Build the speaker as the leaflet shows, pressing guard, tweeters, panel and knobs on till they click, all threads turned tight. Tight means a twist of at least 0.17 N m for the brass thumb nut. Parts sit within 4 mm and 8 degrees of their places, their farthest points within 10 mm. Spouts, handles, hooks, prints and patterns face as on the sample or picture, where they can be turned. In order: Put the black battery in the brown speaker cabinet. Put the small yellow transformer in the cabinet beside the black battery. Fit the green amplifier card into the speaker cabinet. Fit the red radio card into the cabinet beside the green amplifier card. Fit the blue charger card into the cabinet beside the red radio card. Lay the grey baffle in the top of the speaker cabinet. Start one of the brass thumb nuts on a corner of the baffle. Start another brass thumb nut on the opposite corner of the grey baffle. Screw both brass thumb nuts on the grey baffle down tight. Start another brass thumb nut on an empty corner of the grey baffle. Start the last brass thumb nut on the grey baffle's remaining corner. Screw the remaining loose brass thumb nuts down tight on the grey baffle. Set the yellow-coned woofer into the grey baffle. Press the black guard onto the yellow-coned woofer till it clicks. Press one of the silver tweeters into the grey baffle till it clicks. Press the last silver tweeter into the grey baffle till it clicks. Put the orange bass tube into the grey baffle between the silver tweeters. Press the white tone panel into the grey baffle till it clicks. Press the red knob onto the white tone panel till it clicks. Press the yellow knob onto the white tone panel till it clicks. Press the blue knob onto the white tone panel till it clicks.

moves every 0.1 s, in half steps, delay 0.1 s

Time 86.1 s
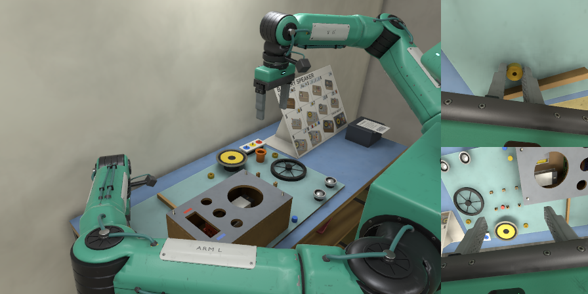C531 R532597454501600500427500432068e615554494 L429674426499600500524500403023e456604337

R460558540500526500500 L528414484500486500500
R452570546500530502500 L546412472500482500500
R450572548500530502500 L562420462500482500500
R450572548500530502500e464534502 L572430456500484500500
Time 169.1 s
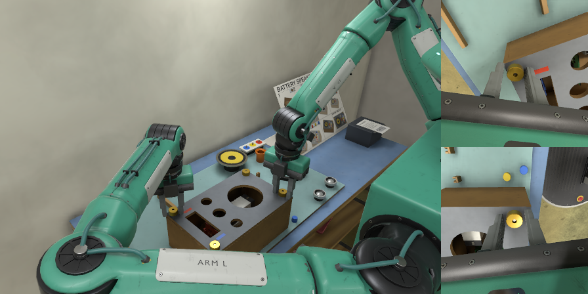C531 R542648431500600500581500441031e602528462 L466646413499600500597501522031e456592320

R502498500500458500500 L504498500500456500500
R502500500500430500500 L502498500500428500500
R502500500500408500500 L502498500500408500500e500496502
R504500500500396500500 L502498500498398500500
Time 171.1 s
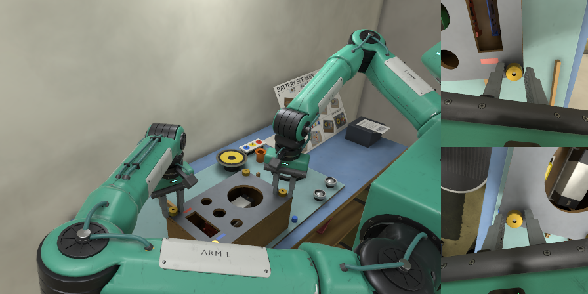C531 R542648431500600500401500514031e604566496 L466646413499600500425499434031e457586320

R504500500500392500500 L504498500500392500500
R504498500500392500500 L504498500500392500500
R502498500500392500500e498526510 L502498500500392500500e502492504
R502500500500394500500 L502496500500394500500
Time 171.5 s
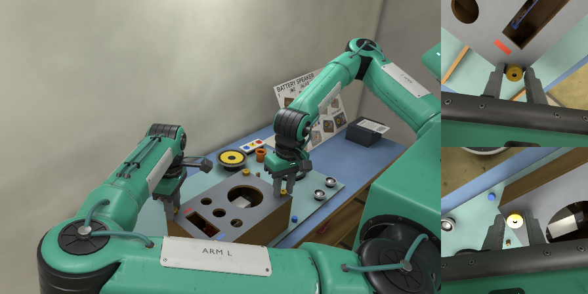C531 R542648432500600500420500440031e604571498 L467646413499600500494500400031e457584320

R502498498500392500500 L502496500500392500500
R504500498500392500500e498524508 L504498500500392500500e502490504
R502498500500392500500 L502498500500392500500
R504498500500400500500 L502498500500400500500
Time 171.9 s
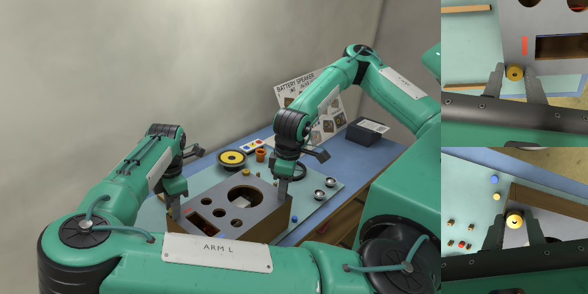C531 R542648431500600500487500401031e603576499 L466646413499600500567501426031e458582320

R504500500500416500500e500518506 L502498500500416500500
R502500500 L504498500
R502498500500514500500 L504498500500516500500
R502498500500564500469 L504498498500564500469e500500506
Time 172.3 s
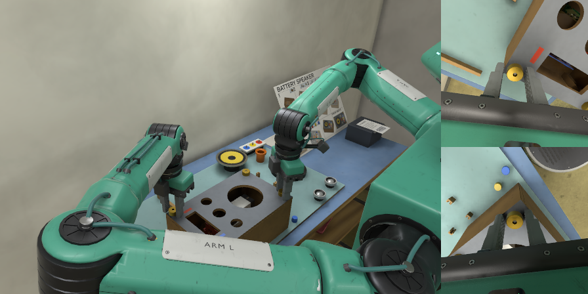C531 R542648431500600499518499402031e603578500 L467646413499600500586501449031e458582320

R502498500500592500500 L502498498500592500500
R502498500500604502500e502478494 L502498500500604502500
R502498500500608500500 L502498500500608500500
R502498500500608500500 L502498500502606500500
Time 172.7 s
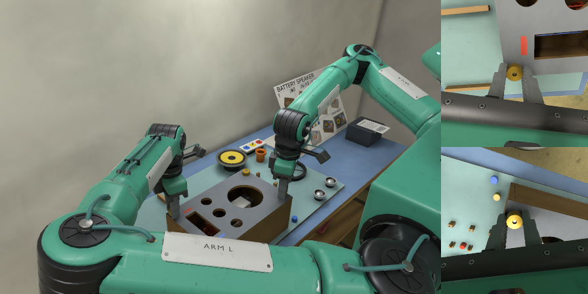C531 R542648431500600499448499415023e603574499 L467646413499600500530500405023e457583320

R502498500502606500500e500474490 L502498500502606500500e498506502
R502498500500608500500 L502498500502608500500
R504498502500606500500 L502498500502606500500
R504498502502608500500e500472488 L502498500502608500500e498508502
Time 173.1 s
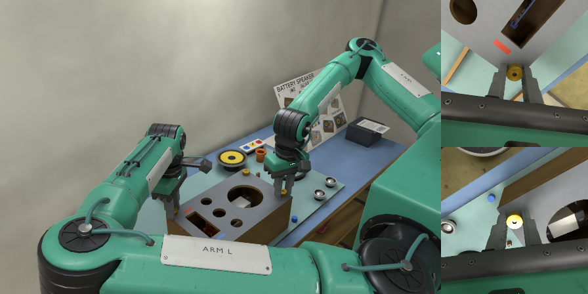C531 R542648431500600500403500477023e604569497 L467646413499600499454499411023e457585320

R504498502502608500500 L502498500502608500500
R504498502500608500500e500470486 L502498498502608500500
R504498500500606500500 L502498498500608500500
R504498500500608500500 L502498498500608500500e498508500
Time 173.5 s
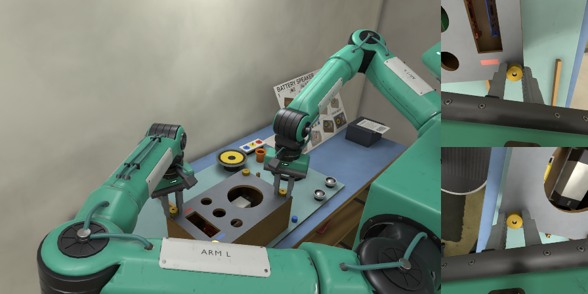C531 R542648431500600500415500553023e604562494 L467646413499600500404499471023e457587320

R504498500500608500500 L502498498500606500500
R504498500500606500500e500468480 L502498498500606500500e500506502
R504498500500608500500 L502498498500608498500
R504498500500606500500 L502498498500606500500e498508500
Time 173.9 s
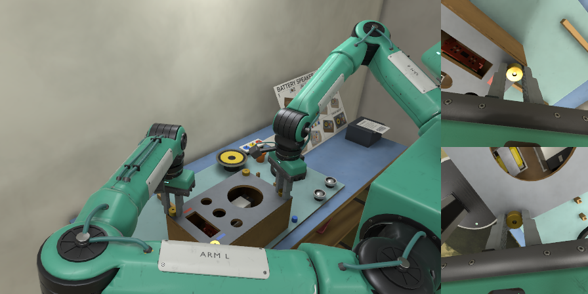C531 R542648431500600500478500597023e604555490 L467646413498600500412499547023e456588320

R504498500500608500500 L500498498500608500500
R504498500500606500500e500464474 L500498498500606500500e500504502
R504498500500608500500 L500498498500608500500
R504498500500606500500 L500498498500608500500
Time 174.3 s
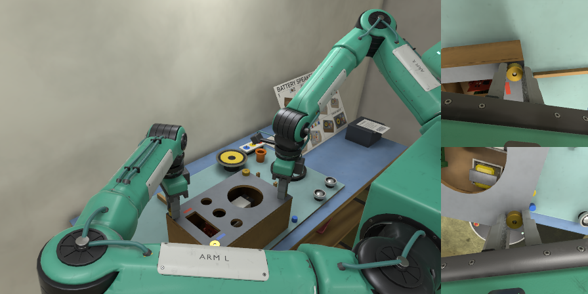C531 R542648432500600500554500584023e603547484 L467646413498600500471500596023e456589320

R504498500500608500500e498460466 L500498500500608500500e498506504
R504498498500608500500 L500498500500608500500
R504498498500606500500 L500498500500606500500
R504498498500606502500 L500498500500608500500e500502506
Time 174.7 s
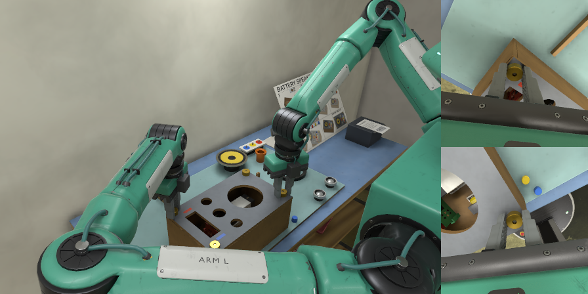C531 R542648432501600500598499521023e603539476 L467647413499600500548501588023e456591320

R504498498500606502500 L500498500500608500500
R502498498500600502500 L500498500500600500500
R502498498500586502500 L500498500500584500500
R502498498500558502500 L500498500500558500500e500498504
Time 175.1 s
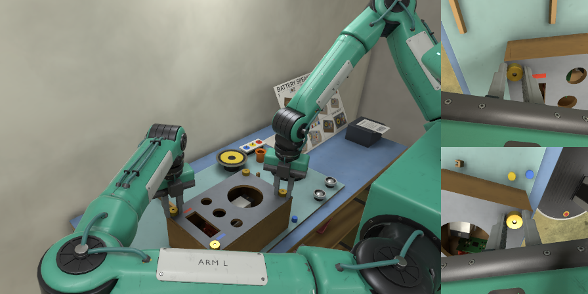C531 R542648432501600500588499452023e602531466 L467647413499600500594501534023e456592320

R502498498500528502500 L500498500500528500500
hold
hold
R502496498500498502510 L502496500500498500510
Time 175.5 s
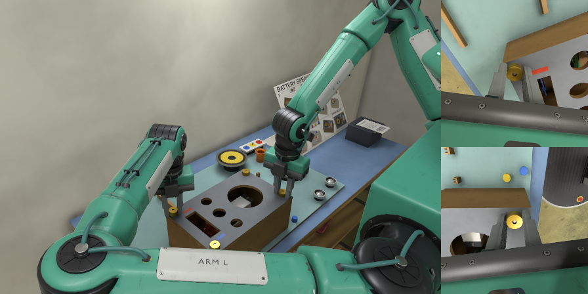C531 R542648432501600500581499441023e602529464 L467647413499600500598501522023e456591320

R502496498500498502508 L502496500500498500508
R502498500 L502498500
hold
R504500500500496500500 L502498500500496500500
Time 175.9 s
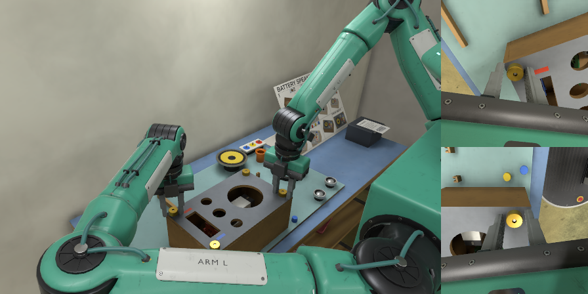C531 R542648431500600500581500442031e602529464 L466646413499600500597501523031e456591320

R504498500500472500500 L502498500500472500500
R502498500500442500500 L504498500500442500500
R502500500500416500500 L504498500500418500500
R504500500500402500500 L502498500500402500500e500496502
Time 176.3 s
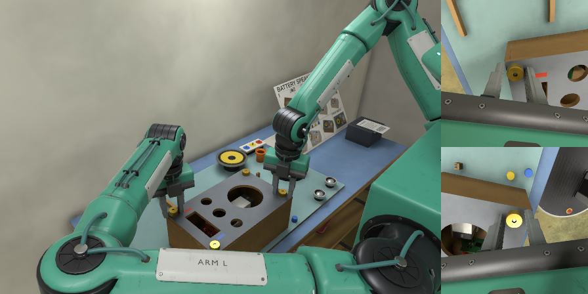C531 R542648431500600500597500476031e603533470 L467646413499600500582501557031e456591320

R504498500500396500500 L502498500500394500500
R502498500500394500500 L504498500500394500500
R502500500500392500500 L504498500500392500500e502490506
R502500500500394500500e502542536 L502498500498392500500
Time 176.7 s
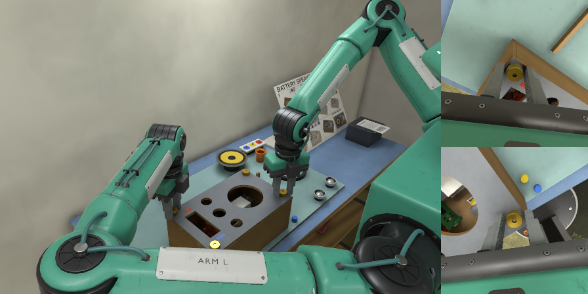C531 R542648431501600500586499551031e603543481 L467647413499600500518500598031e456590320

R504500500500394502500 L502496500500392500500
R502498500500392502500 L502496500500392500500
R502498500500392500500 L502498498500394500500
R502498500500392500500e498538526 L504498500498392500500e500494506
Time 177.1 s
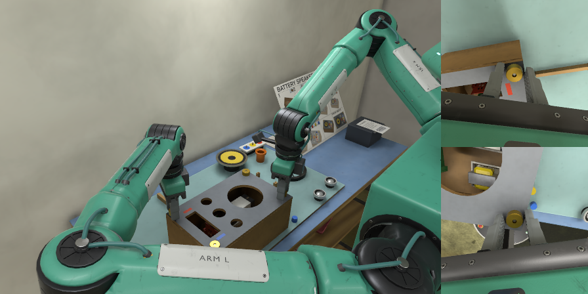C531 R542648431500600500524500597031e604552488 L466646413499600500443499582031e456589320

R504500500500394500500 L504498500498392500500
R504500500500392500500 L504496500500392500500
R504500500500392500500e500536520 L502498500500392500500e502492502
R502498500500394500500 L502498500500392500500
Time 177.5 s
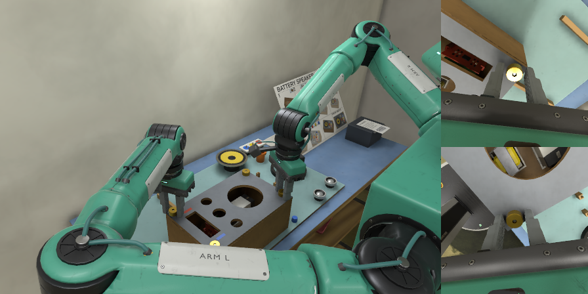C531 R542648432500600500447500585031e604559492 L467647413499600500401499516031e457588320

R502498500500394500500 L502496500500394500500
R502498500500394502500e498530516 L504498500500394500500e502494504
R504500500500392500500 L502498500500392500500
R504500500500392500500 L504498500500392500500
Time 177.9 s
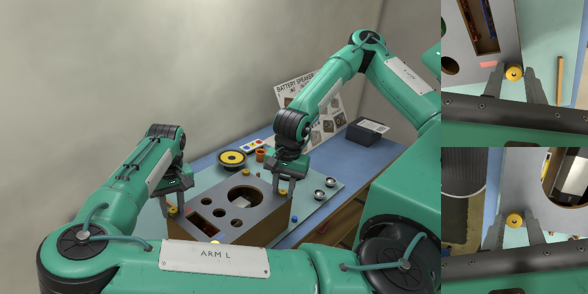C531 R542648431500600500403500523031e604565496 L467646413499600500419499442031e457586320

R504500500500392500500e500530512 L502498498500392500500e502492504
R502498500500392500500 L502498500500392500500
R502498498500392500500 L504496500500392500500
R502500500500394500500e498526508 L504498500500394500500e502492506
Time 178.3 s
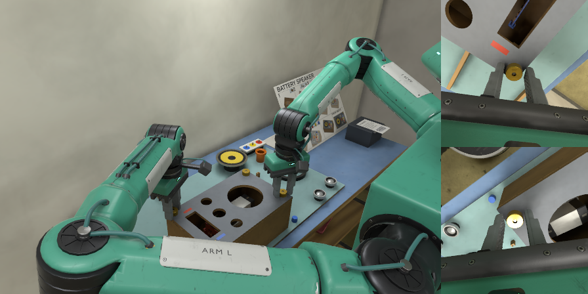C531 R542648431500600500415500447031e603571498 L467646413499600500484500401031e457585320

R502500500500392500500 L502498500500392500500
R504498500500392500500 L502498500500392500500
R504498500500392500500e498522508 L502498500500392500500e502490506
R502498500500394500500 L502498500500394500500
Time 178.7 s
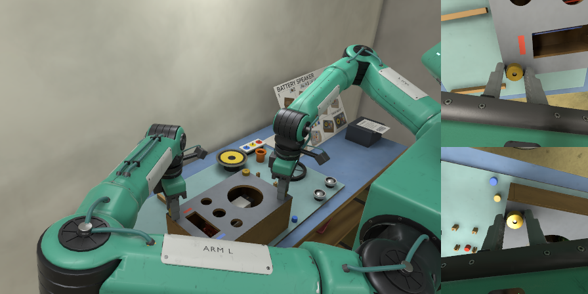C531 R542648431500600499478499402031e603576500 L466647413499600500559501419031e457583320

R502498500500408500500 L504496500500408500500
R502500500500432500500 L504498500500432500500
R502498500500486502500 L502498500500486500500
R504498500500542502469e502488496 L502498500500542500469e500500504
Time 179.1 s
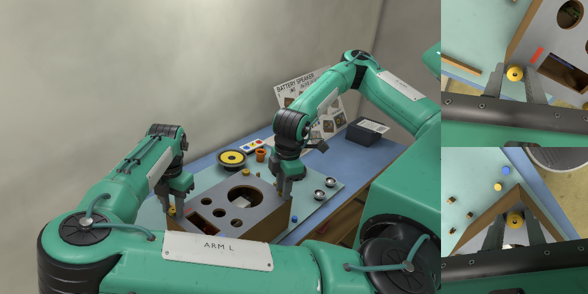C531 R542648432500600499523499403031e603579501 L466646413499600500588501453031e458582320

R504498500500580500500 L504498498500580500500
R502498500500598500500 L502498500500598502500
R502498500500608500500e500478492 L502498500500608502500e498508502
R502498500500606500500 L502498500502608500500
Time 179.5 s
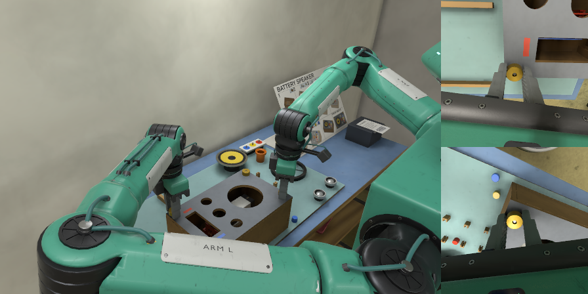C531 R542648431499600500458499409023e604575499 L467647413499600500540500408023e457583320

R502498500500606500500 L502498500502608500500e498508500
R502498502500608500500 L502498500502608500500
R502498502500606500500e500474490 L502498500502606500500
R504498502500606500500 L502498500502606500500
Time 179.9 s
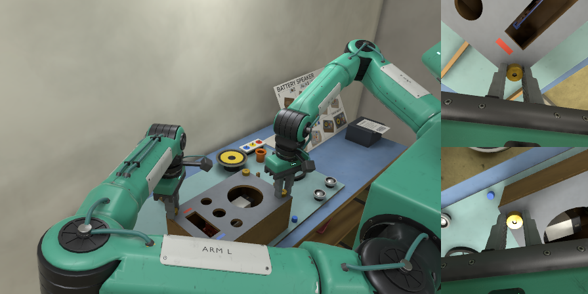C531 R542648431499600500406499466023e603570497 L467647413499600499463499407023e457585320

R504498502500606500500 L502498498502608500500e500504502
R504498502500608500500e502474490 L502498498502608500500
R504498502500608500500 L502498498502608500500
R504498502500608500500e502472488 L502498498502608498500
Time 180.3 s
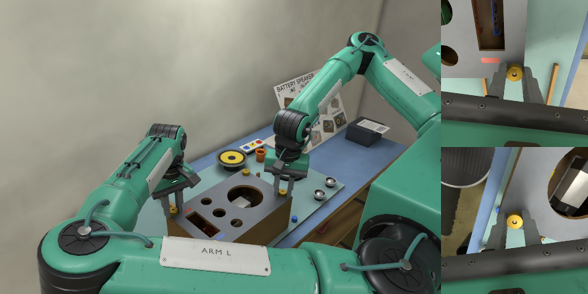C531 R542648431500600500409500542023e603564495 L467647413498600499408498461023e457586320

R504498502500608500500 L502498498502608498500
R504498502500606500500e502468484 L502498498500606498500e498508500
R504498502500606502500 L502498498500606498500
R504498500500608502500 L502498498500608498500
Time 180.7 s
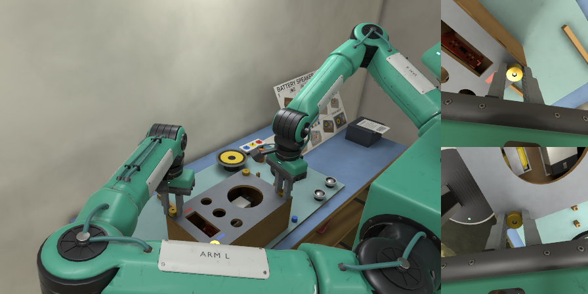C531 R542648431500600500466500594023e603557491 L467647413498600500408498538023e456588320

R504498500500606502500e502466480 L502498498500608498500e498506502
R504498500500606502500 L502498498500608498500
R504496500500606502500 L502498498500606498500
R504496500500608502500e502462472 L502496498500608498500e498506504
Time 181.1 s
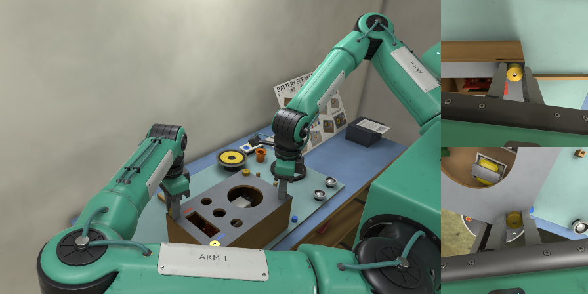C531 R542648432501600500543500590023e603550486 L467647413498600500463499593023e456590320

R504496500500606502500 L502496498500606500500
R504496498500608502500 L502498498498608500500
R504496498500608502500e498456460 L502498500498608500500e498506506
R504496498500608502500 L502498500498608500500
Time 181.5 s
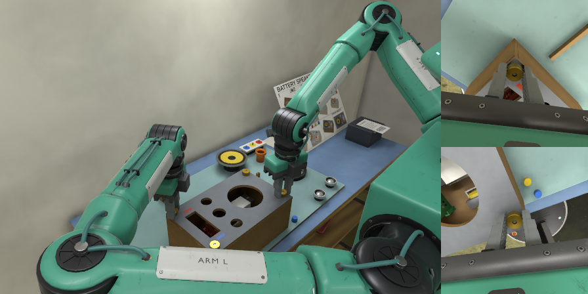C531 R542648432501600500594499533023e603541479 L467647413498600500540500592023e456591320

R504496498500606502500 L502496500498606500500e500500508
R504496498500604502500 L502496500498606500500
R502496498500592502500 L502496500500594500500
R502496498500572502500 L502496500500574500500
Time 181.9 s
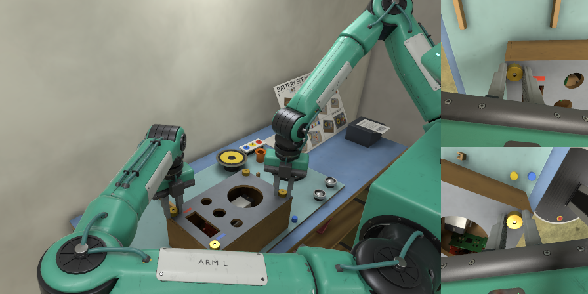C531 R542648432501600499592499461023e603533469 L467647413499600500591501541023e456592320

R502496498500542502500 L502496500500542500500
hold
L502496500500502500500
hold
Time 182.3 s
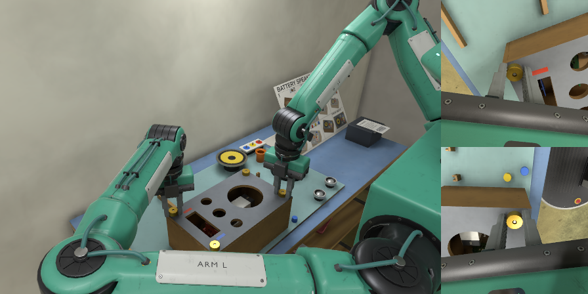C531 R542648432500600499583499444023e603531466 L467647413499600500597501523023e456593320

hold
R502496498502500502510 L502496500500500500510
R502496498502500500508 L502496500500500500508
hold
hold
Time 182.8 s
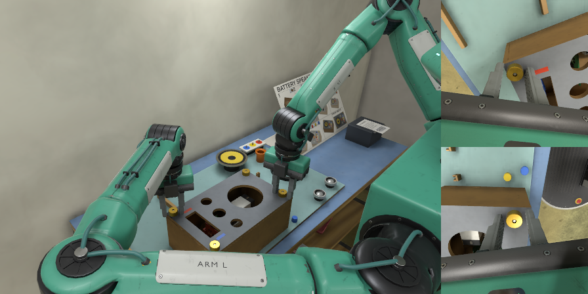C531 R542648431501600500583500444031e602530466 L467646413499600500597501522031e456593320

R504500502500496502500 L502500500500494502500
R504498500500482502500 L502498500500470502500e500494502
R502498500500466500500 L504498500500444500500
R502500500500450500500 L504498500500418500500
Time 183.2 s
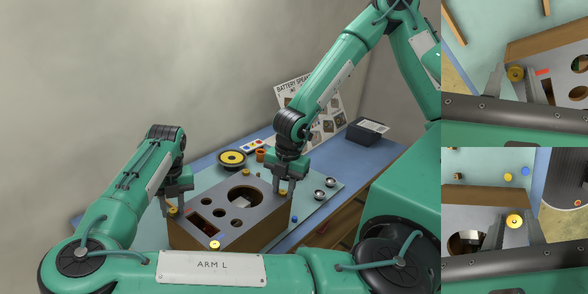C531 R542648431500600500587500451031e602531468 L466646413498600500593501536031e456592320

R502500500500442500500 L502500500498400500500e500494504
R504498500500438500500 L502498500498392500500
R504498500500436500500 L504496500500392500500
R504500500500436500500 L504498498500394500500e500496500
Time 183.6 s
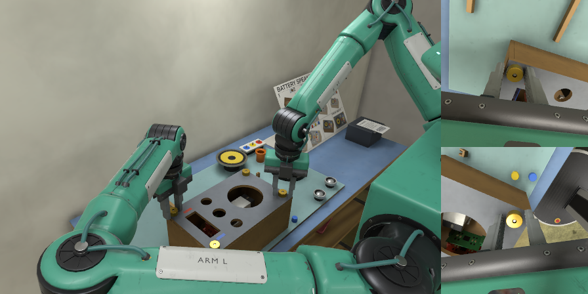C531 R542648432500600500600500492031e603537475 L466647413499600499546501589031e456591320

R502498500500438500500 L502498498500394500500
R502498500500438500500 L502498500500392500500e502488506
R502500500500436500500 L502498500500390500500
R502500500500436500500 L504496500500392500500
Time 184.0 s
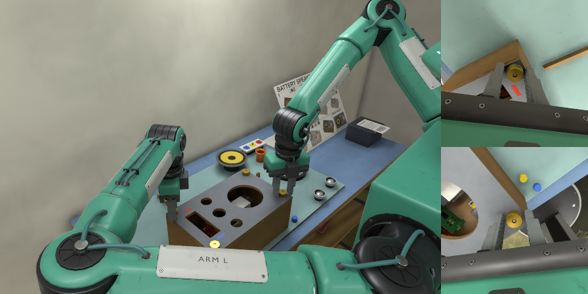C531 R542648431501600500592499538031e603543480 L466647413499600500469500595031e456589320

R502498500500438500500 L504496500500392500500
R502498500500438500500 L502498500500394500500e502490506
R504498500500438500500e500524520 L502498500500394500500
R504498500500438502500 L502496500498394500500
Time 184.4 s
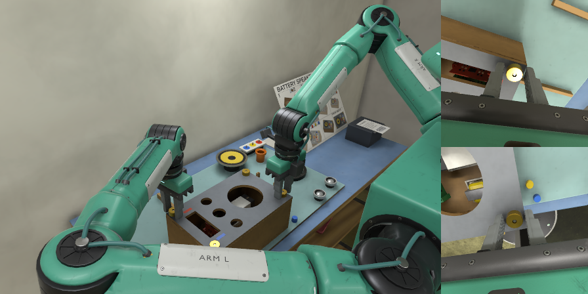C531 R542648432501600500565499576031e604548485 L466647413499600500411499545031e457587320

R504500498500436502500 L504498500500392500500
R502500500500438500500 L504500500500392500500
R502498500500438500500 L502498500500394500500
R502498500500438500500e500520512 L502498500500394500500e502492504
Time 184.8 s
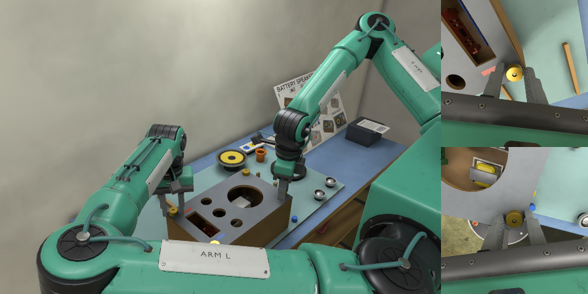C531 R542648432500600500524500597031e604553489 L467647413499600500405499468031e457587320

R504500500500436500500 L504498500500392500500
R504498500500438500500 L504496500500394500500
R502498500500436500500 L502498498500392500500e502490506
R502500500500438500500 L502498500500392500500
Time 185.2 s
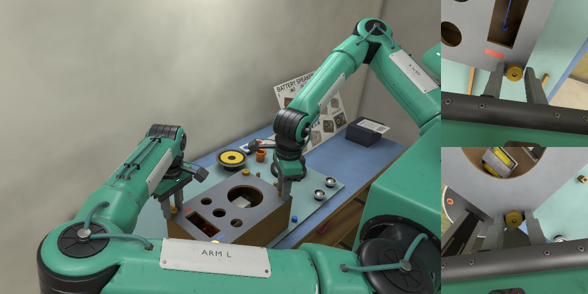C531 R542648431500600500478500597031e604557491 L467647413499600500456500410031e457585320

R502500500500436500500 L502496500500392500500
R504498500500438500500e498518510 L504498500500394500500e500492504
R502498500500438500500 L502498500500394500500
R502498498500436500500 L502498500500392500500
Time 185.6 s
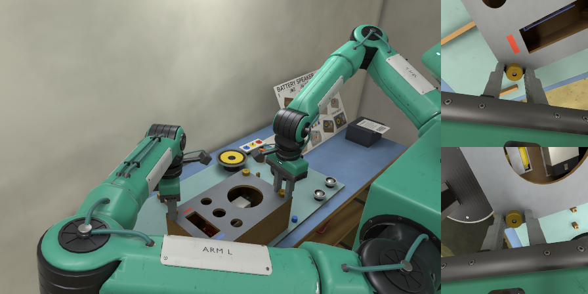C531 R542648432500600500436500577031e604561494 L467647413499600500533500406031e457583320

R504500500500438500500 L502498500500396500500e502492504
R502500500500446500500 L504498500500408500500
R502498500500460500500 L504496500500432500500
R504498500500490500500e500500500 L504498500500486500500
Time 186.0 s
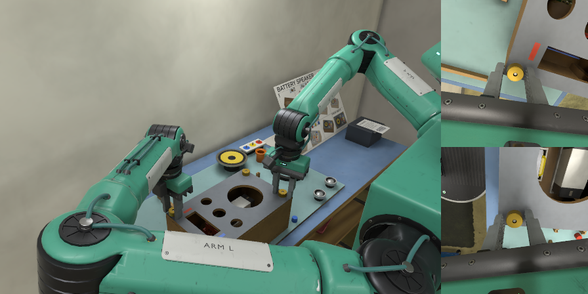C531 R542648431500600500410500544031e603565495 L467647413499600500587501450031e458582320

R504498500500518502469 L502498500500540500469
R502498500500538502500 L502498498500580500500e498506502
R502498500500546500500 L502498498500598500500
R502498500500550500500 L502498500500606502500e498506502
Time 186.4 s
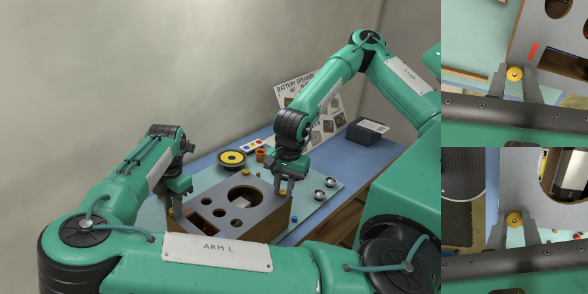C531 R542648432500600500417500556023e604562494 L467647413499600500566500425023e457583320

R502498500500550500500 L502498500502608500500
R502498500500550500500 L502498500502608500500
R502498500500550500500 L502498498502608502500e500504502
R502498500500550500500 L502496498502606500500
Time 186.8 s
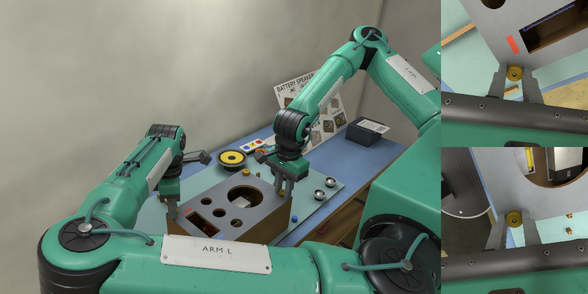C531 R542648432500600500443500582023e604560493 L467647413499600499492499400023e457585320

R502498500500550500500e500484492 L502496498502606500500
R502498500500550500500 L502496498502606500500
R502498500500550500500 L502496498502606500500
R502498500500548500500 L502496498502604500500e498510498
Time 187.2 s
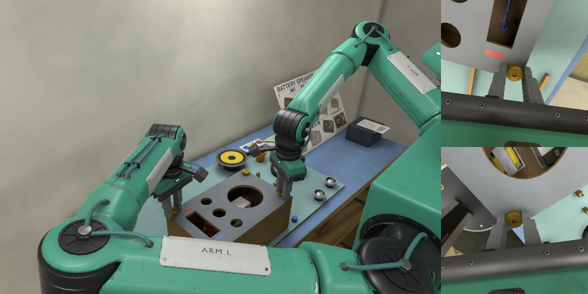C531 R542648431500600500476500597023e604556491 L467647413499600499424498434023e457587320

R502498500500550500500 L502496498502606500500
R502498500500550500500 L502496498502606498500e500502500
R502498500500550500500e500484488 L502496498502608498500
R502498500500550502500 L502496498500606498500
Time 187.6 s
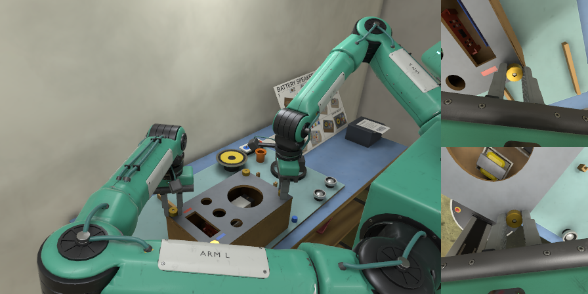C531 R542648431500600500512500599023e603553489 L467647413498600499400498507023e457587320

R502498500500552502500 L502496498500606498500
R502498500500552502500 L502496498500606498500e498510500
R502498500500554500500 L502496498500608498500
R502498500500554500500 L502496498500606498500e500502504
